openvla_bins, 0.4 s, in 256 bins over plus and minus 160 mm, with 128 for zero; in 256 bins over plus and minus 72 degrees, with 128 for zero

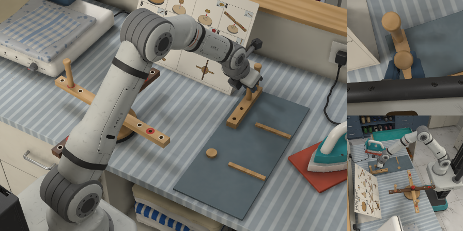R 232 -88 1764, 36 36 86, 72 47 -50, 17. Camera 1261, -2 -71 -70

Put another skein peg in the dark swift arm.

127 114 113 128 128 128 0
